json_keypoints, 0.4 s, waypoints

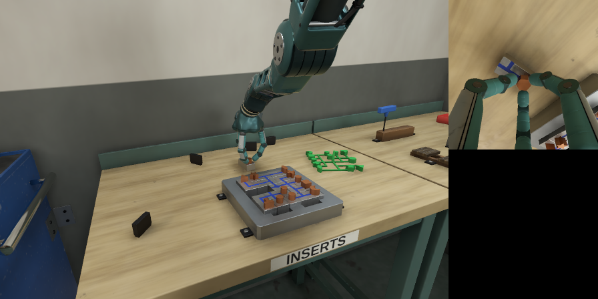R 629 -48 44, 0 0 -100, -97 -25 0, 22, tips 0 -19 153, 17 10 152, -17 10 153. Base. Camera -93 223 366, 90 -24 -36, -27 -96 -5
{"arm": {"points": [628.9, -47.4, 164.0, 649.3, -42.4, 44.0, 608.4, -53.1, 44.1], "thumb": [0.0, -19.2, 152.5], "index": [16.9, 9.7, 152.4], "middle": [-16.9, 9.8, 152.7]}, "base": [0.0, 0.0, 0.000]}

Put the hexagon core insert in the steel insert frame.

{"arm": {"points": [628.7, -47.4, 159.7, 647.6, -42.8, 39.7, 610.1, -52.7, 39.7], "thumb": [0.0, -16.2, 152.5], "index": [14.9, 8.7, 152.4], "middle": [-13.9, 7.7, 152.7]}}
